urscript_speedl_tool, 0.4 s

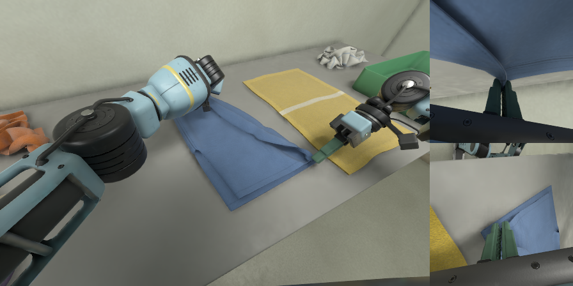R 271 342 248, -61 74 -28, -67 -67 -31, 5. L -42 343 591, -11 65 75, -96 -25 7, 4. Base. Head -3 49. Camera 379, 0 75 66, 100 0 0

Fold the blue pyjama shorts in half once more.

speedl(in_tool([0.001, -0.010, 0.002, 0.00, -0.02, 0.00]), a=5) # right
rq_move(241) # right
speedl(in_tool([0.002, -0.001, 0.003, 0.01, 0.00, 0.01]), a=5) # left
rq_move(242) # left
set_base([0.000, 0.000, 0.000])
set_head([0.00, 0.00])
